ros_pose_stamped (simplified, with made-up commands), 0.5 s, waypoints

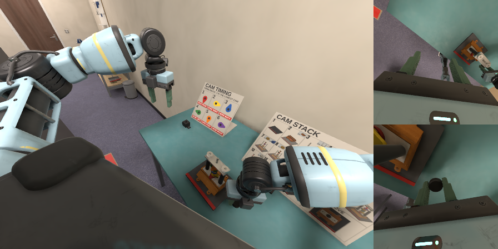R 328 -50 68, -1 0 -100, 34 -94 -1, 31. L 449 343 334, 0 0 -100, 1 -100 0, 70. Base. Camera 93 39 597, 68 35 -65, 46 -89 0
right_pose: {position: {x: 0.3280, y: -0.0497, z: 0.0683}, orientation: {x: -0.985, y: -0.170, z: 0.006, w: 0.002}}
right_gripper: {position: 0.0306}
left_pose: {position: {x: 0.4488, y: 0.3427, z: 0.3342}, orientation: {x: 1.000, y: 0.004, z: 0.001, w: 0.002}}
left_gripper: {position: 0.0698}
base: {forward: 0.0000, left: 0.0000, turn_left: 0.000}

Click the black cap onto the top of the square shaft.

right_pose: {position: {x: 0.3661, y: -0.0005, z: 0.1948}, orientation: {x: -0.985, y: -0.170, z: 0.006, w: 0.001}}
right_gripper: {position: 0.0267}
left_pose: {position: {x: 0.4488, y: 0.3427, z: 0.3343}, orientation: {x: 1.000, y: 0.004, z: 0.001, w: 0.002}}
base: {forward: 0.0002, left: 0.0000, turn_left: 0.000}
